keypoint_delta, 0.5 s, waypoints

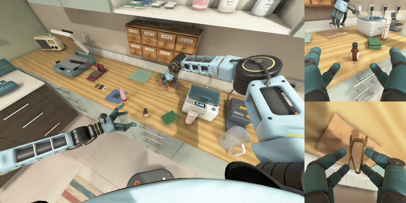R 108 489 571, -12 91 40, -96 0 -28, 33, tips 19 -24 130, 19 25 131, -19 19 131, -19 -19 131. L -132 480 274, 82 17 54, 55 0 -84, 112, tips 19 71 129, 19 -71 129, -19 -39 131, -19 39 131. Camera 574, 0 79 62, 100 1 0

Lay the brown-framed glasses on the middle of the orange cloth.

R493522527517501487543500518t500506499i500490498m500486495r500514495 L500500500t500500500i500500500m500500500r500500500
